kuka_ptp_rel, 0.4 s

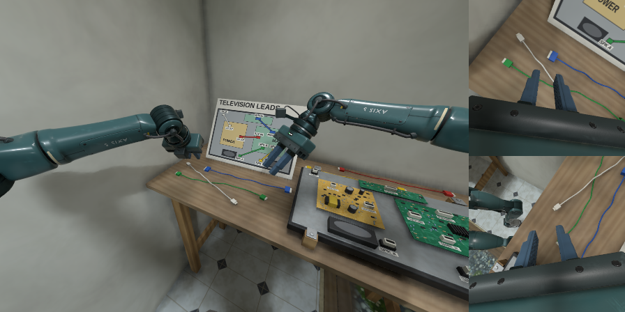R joints 113 49 -110 88 -39 73 -70, 484 -166 149, -11 61 -78, 99 17 -1, 30. L joints 99 27 -92 86 -109 67 51, 625 75 124, 58 -14 -80, -23 -97 1, 24. Torso joints 259. Base. Camera 119 -11 411, 86 -11 -51, -13 -99 0

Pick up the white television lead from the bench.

R: PTP_REL {A1 -0.09, A2 0.02, A3 -0.03, A4 0.06, A5 -0.05, A6 -0.11, A7 -0.04}
L: PTP_REL {A1 -0.26, A2 -6.42, A3 -2.57, A4 -2.09, A5 -9.20, A6 6.61, A7 20.29}
SET_torso({t1 1.0})
